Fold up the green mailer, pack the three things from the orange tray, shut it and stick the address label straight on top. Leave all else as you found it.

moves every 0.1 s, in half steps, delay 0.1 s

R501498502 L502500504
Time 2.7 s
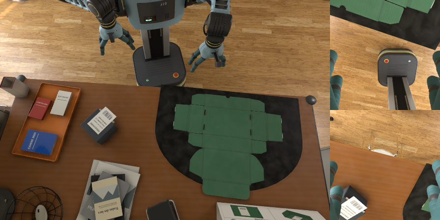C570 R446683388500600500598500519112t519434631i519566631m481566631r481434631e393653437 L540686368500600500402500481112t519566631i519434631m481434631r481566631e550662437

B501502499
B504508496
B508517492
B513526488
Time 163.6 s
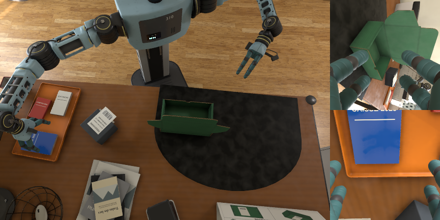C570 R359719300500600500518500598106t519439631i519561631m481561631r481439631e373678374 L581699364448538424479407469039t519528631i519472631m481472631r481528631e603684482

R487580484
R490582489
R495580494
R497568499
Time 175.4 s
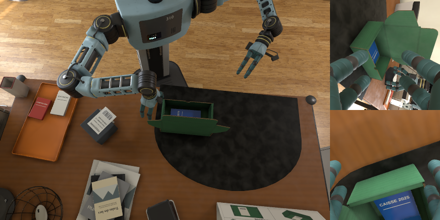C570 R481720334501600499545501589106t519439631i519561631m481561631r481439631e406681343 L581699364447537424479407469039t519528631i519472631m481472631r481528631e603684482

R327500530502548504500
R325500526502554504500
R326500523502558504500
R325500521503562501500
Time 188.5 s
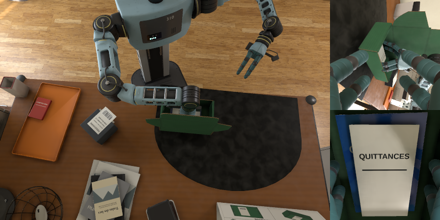C570 R519727325500600500510500599109t519436633i519562633m481562632r481437632e444681339 L582699364447538424479407469039t519528631i519472631m481472631r481528631e603685482

R352468548t500492496i500511495m500511495r500492496
R338484553501504502500t500491496i500512495m500512495r500491496
R333490555502504504500i500512494
R332490554502506504500t499490496i500513494m500513495r500490496
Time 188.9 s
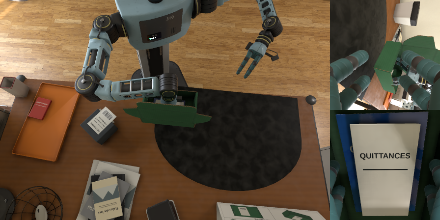C570 R497720333501600499512501599110t519436632i519563633m481563632r481437632e421680339 L581699364447538424479407469039t519528631i519472631m481472631r481528631e603685482

R332492549t499490495m500513494
R329492539503504501500t500489495i500514494m500514494r500490496
R327494530503504501500i500514493m500514493r500489495
R326494519t500489495i500515493m500515493
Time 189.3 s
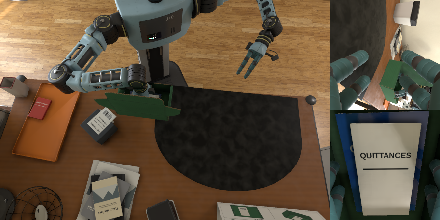C570 R472719340501600499514501599110t518436632i519563632m481563633r481436632e394680350 L581699364447537424479407469039t519528631i519472631m481472631r481528631e603685482

R326496514502506504500t500488494i500515492r500488494
R327496512i500516492m500516492
R326496510502506504500i500517492
R327496509t500487494m500517491r500487494e449488669
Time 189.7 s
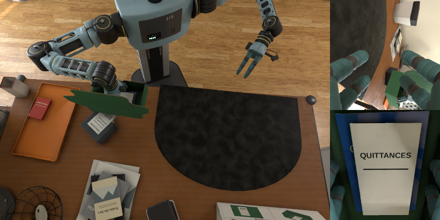C570 R439718343501600499517500599111t518436632i519563632m481563632r481436631e371677377 L581699364447538424479407469039t519528631i519472631m481472631r481528631e603684482

R325496508499506503500i500517492e472496658
R327500507i500518492m500517492
R325506504501506502500i500518491m500518491r500486494
R327512500t500486493
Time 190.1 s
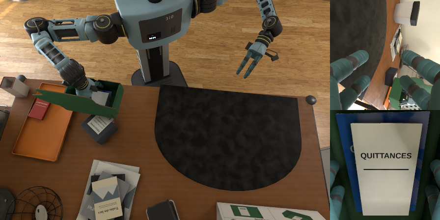C570 R410718344501600500520500598111t518436631i519564632m481564631r481436631e364675405 L581699364447538424479407469039t519528631i519472631m481472631r481528631e603684482

R327516496499506503500i500519490m500518491r500485494e507498566
R326520494t500485493m500519491e506504542
R326522492499506503500i500520490r500485493e503504519
R326526492m500520490r500484492e500502500
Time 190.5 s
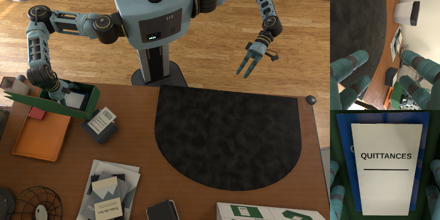C570 R381720343501600500522500598112t518436631i519564632m481564632r481436632e365675418 L581699364447538424479407469039t519528631i519472631m481472631r481528631e603684482

R327526491500504504500i500521490
R328524493500504504500t500485493i500521489
R337522493t500484493m500521489r500483491
R384516496500504504500i500522488
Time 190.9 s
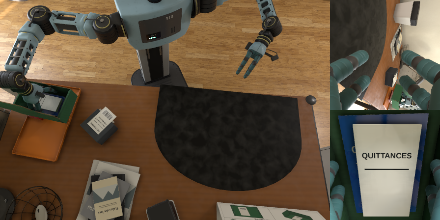C570 R351725341502600500524499597112t518435631i519564632m481564632r481436632e365675416 L581699364448538424479407469039t519528631i519472631m481472631r481528631e603684482

Rm500522489r500483491
Ri500523488r500482491
R497496504t501483491i500523487m500522488r500482490
Rm500523487
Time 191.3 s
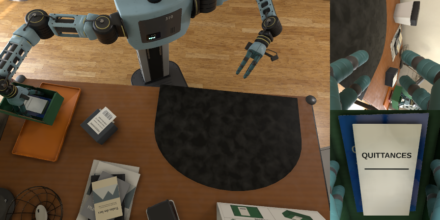C570 R336727341501600501526499597112t518436632i519564632m481564633r481436632e365675411 L581699364448538424479407469039t519528631i519472631m481472631r481528631e603684482

R499496503498500501500t501482491i500523486m500523486r500481490
Ri500523487r500480490
Rt501481490i500524486m500523485
Rm500524485r500481490
